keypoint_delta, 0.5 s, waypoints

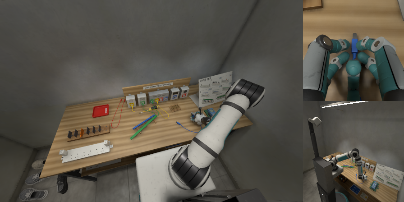R 407 862 558, -17 69 71, 70 59 -40, 25, tips 0 -25 147, 21 -7 147, 10 13 146, 12 -17 94, -15 -5 147. Base. Head -14 49. Camera 878, 0 75 66, 100 0 0

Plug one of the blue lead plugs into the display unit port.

R500506498507496503496489510t500500500i500500500m490488490r500500500l513506490 E500500
